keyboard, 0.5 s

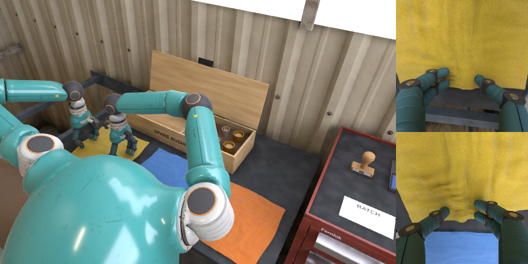R -266 761 808, 0 100 -1, 52 1 85, 41, tips 0 -30 146, 12 28 146, -12 29 147. L -436 765 897, 0 100 1, -45 1 -89, 43, tips 0 30 146, 12 -30 147, -12 -29 147. Base. Camera 789, 1 62 78, 100 -2 0

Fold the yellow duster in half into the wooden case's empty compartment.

R> f9 L> f8 x1
